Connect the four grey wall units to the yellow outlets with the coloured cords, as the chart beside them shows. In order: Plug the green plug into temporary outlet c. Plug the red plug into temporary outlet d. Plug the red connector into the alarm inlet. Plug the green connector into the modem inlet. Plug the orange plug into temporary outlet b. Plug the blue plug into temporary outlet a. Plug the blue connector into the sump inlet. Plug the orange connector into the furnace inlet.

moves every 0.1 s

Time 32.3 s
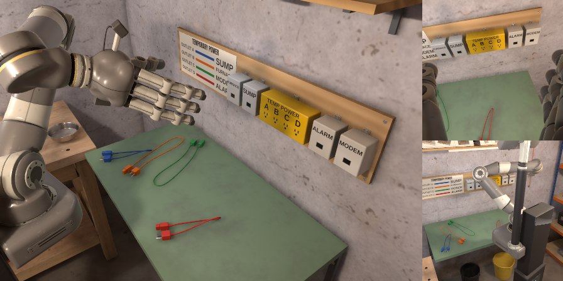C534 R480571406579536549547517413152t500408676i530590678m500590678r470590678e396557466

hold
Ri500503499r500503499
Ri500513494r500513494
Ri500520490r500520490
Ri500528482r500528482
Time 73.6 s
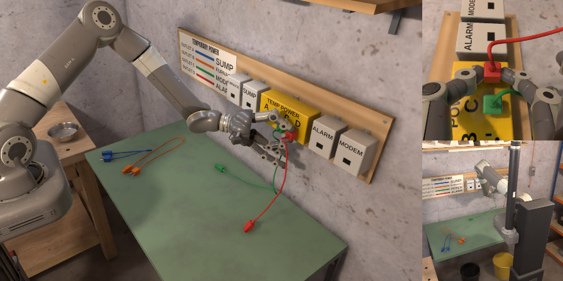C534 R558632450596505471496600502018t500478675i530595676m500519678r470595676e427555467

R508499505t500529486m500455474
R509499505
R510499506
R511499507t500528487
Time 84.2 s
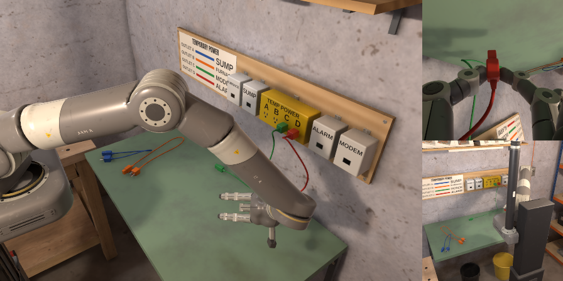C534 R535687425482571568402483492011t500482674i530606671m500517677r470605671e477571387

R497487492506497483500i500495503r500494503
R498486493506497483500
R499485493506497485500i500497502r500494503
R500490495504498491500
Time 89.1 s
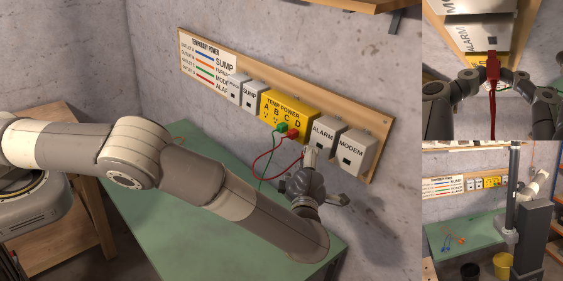C534 R566633423525493597492599509011t500482674i530595676m500517677r470595676e471577354

R504499503497499501500
R504499503497499502500
R504498503497500502500
R503498503497500501500
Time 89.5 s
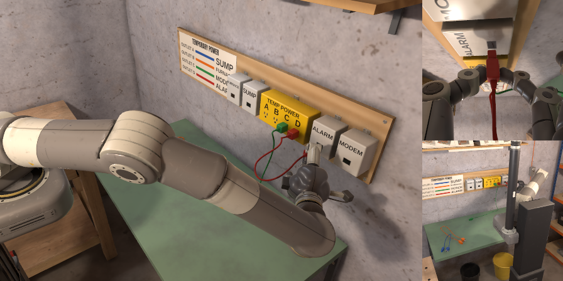C534 R568632424524498597490599504011t500482674i530595676m500517677r470595676e471576356

R503498503497500501500
R504498503498500501500
R504499503
R504500503
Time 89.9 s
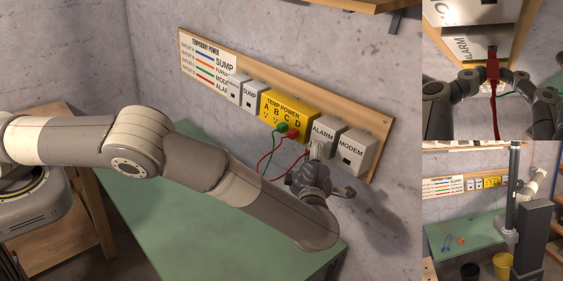C534 R570632426524501597489599502011t500482674i530595676m500517677r470595676e472575358

R504500503
R504500503
R504500503
R504500503
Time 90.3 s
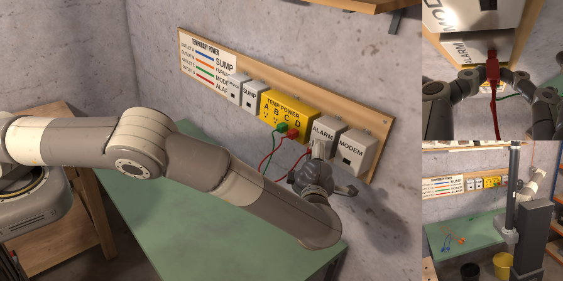C534 R571632427524501597489599501011t500482674i530595676m500517677r470595676e473577359

R505500504
R507500506
R509500507
R510500508
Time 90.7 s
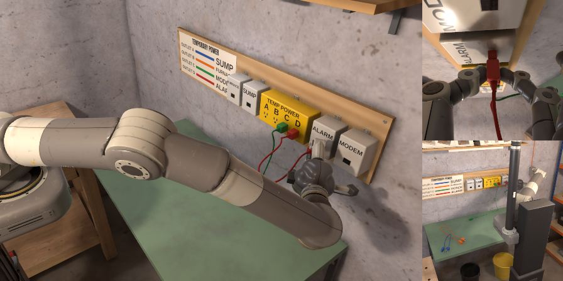C534 R571632427523501597489599501011t500483674i530595676m500517677r470595676e473578360

R512501509
R503502501
hold
R503501503
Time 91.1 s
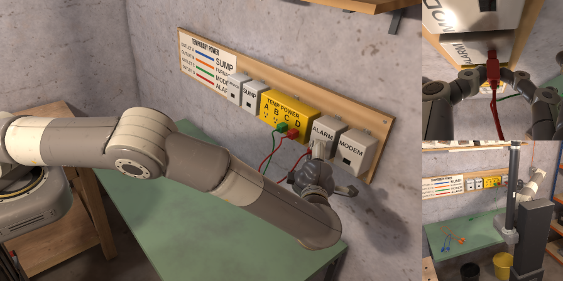C534 R572632427524501597489599501011t500483674i530595676m500517677r470595676e473577359

hold
hold
hold
hold
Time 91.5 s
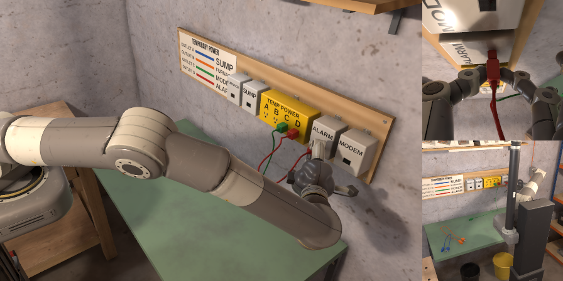C534 R571632427524501597489599501011t500483674i530595676m500517677r470595676e473577359

hold
R502499502
R501499501
R498500500
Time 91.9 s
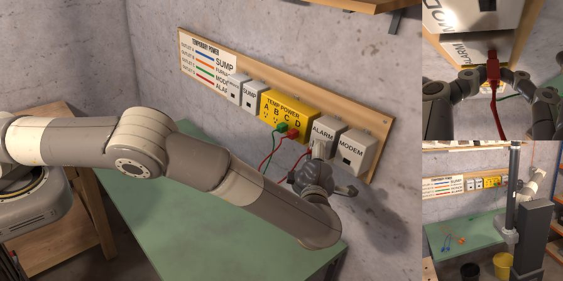C534 R571632427524501597489599502011t500483674i530595676m500517677r470595676e473577359

R496500499499500499500
R496500498
R496499498498500499500
R498498498498499498500
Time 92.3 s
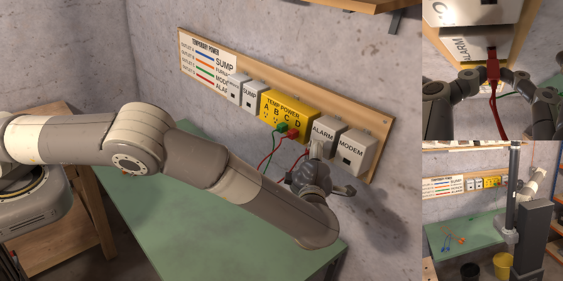C534 R570632426524503597491600499011t500483674i530595676m500517677r470595676e472574359

R499498499498499498500
hold
hold
R500500501
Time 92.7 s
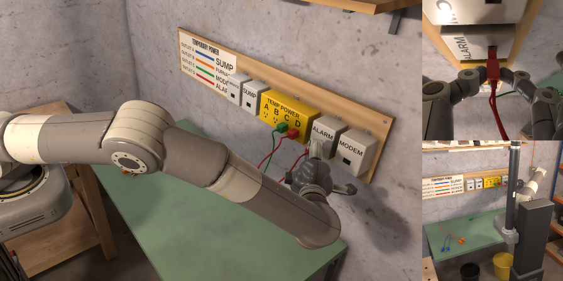C534 R570632426523504597492600498011t500483674i530595676m500517677r470595676e472574359

hold
hold
R501500501
R502500502499501501500
R502500502
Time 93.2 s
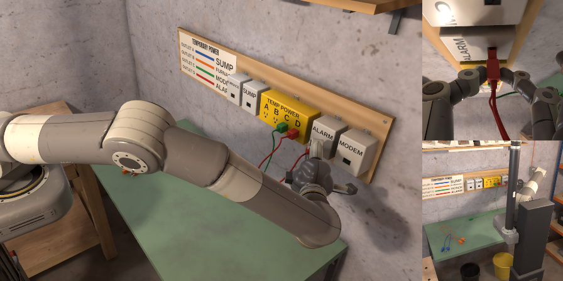C534 R570632427524505597491600497011t500483674i530595676m500517677r470595676e472573360

R501499501
hold
hold
hold
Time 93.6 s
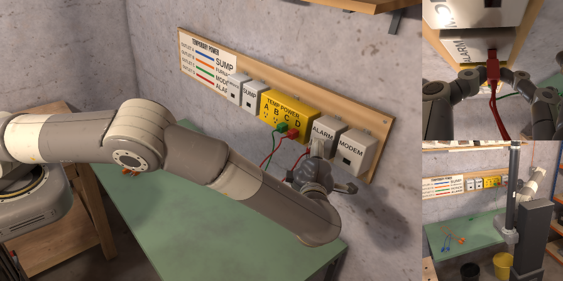C534 R571632427524505597491600497011t500483674i530595676m500517677r470595676e472573360

hold
R501500501
R502500501
R502500502
R502499502
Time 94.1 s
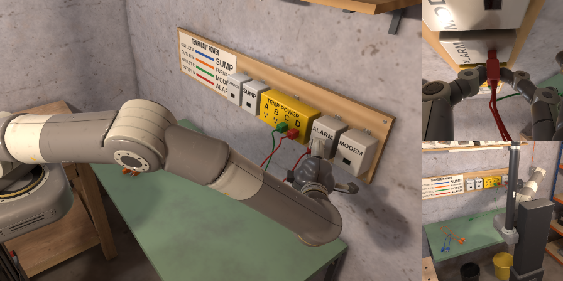C534 R571632427524505597491600497011t500483674i530595676m500517677r470595676e472574360

R502499502
R502500501
R503500501
hold
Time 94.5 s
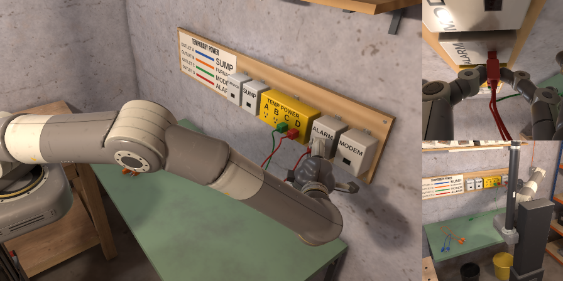C534 R572632427524505597491600497011t500483674i530595676m500517677r470595676e473574361

hold
R500500500
hold
R500499500
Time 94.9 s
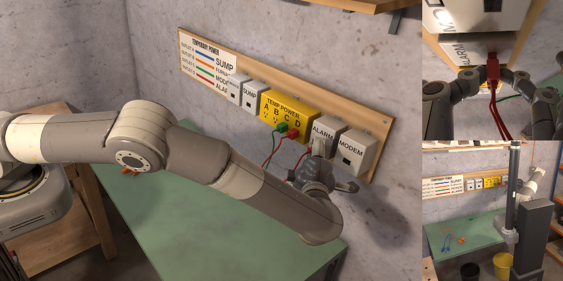C534 R572632428524505597491600497011t500483674i530595676m500517677r470595676e473574361

R502499501
R503499502
R504500503500500501500
R504500503500499501500
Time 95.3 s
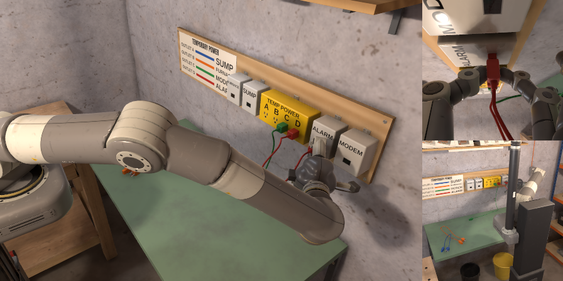C534 R572632428523505597490599497011t500483674i530595676m500517677r470595676e473575361

hold
R503500502499499500500
R503499502
hold
